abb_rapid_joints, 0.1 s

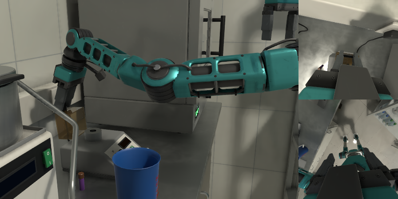R joints 131 12 -83 97 -48 98 -88, 283 22 387, 0 0 -100, 0 -100 0, 94. L joints 73 53 -32 43 -139 90 -159, 547 632 187, 25 25 -94, 70 -71 0, 30. Torso joints 232. Camera -340 798 433, 85 -45 -26, -47 -88 0
T_ROB_R: MoveAbsJ [131.1,11.7,-82.8,97.3,-47.6,98.1,-88.4], vmax, fine, tool0;
T_ROB_R: g_MoveTo 94.0;
T_ROB_L: MoveAbsJ [72.5,52.5,-32.5,43.2,-138.8,90.0,-158.6], vmax, fine, tool0;
T_ROB_L: g_MoveTo 30.0;
Set_torso [231.6];

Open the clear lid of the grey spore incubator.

T_ROB_L: MoveAbsJ [72.4,52.6,-32.4,43.4,-138.8,90.0,-158.5], vmax, fine, tool0;
T_ROB_L: g_MoveTo 44.3;
